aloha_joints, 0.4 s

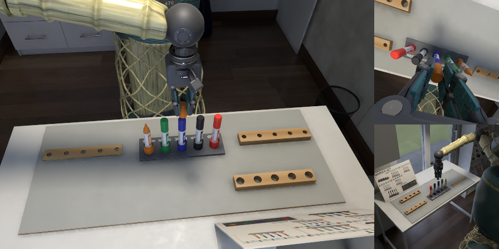R joints 113 40 71 116 104 78 -97, 648 -92 223, 1 1 -100, -20 -98 -1, 19. Torso joints 661. Camera 1171 -267 781, -61 22 -76, 32 95 2
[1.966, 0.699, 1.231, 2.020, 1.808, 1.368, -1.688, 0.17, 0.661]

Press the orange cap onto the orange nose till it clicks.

[1.989, 0.868, 1.207, 2.105, 1.783, 1.405, -1.765, 0.00, 0.660]
